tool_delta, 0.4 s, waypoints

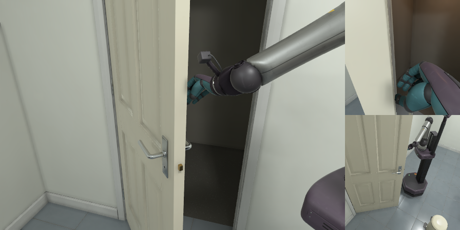R 32 264 703, -65 74 19, 1 -25 97, 13, tips 15 33 124, 21 61 125, 4 61 125, -12 62 122, -28 64 109. Camera 1467, 0 41 91, 100 0 0

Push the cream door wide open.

R585453572508506490503t501498500i500500500m500500500l500500500
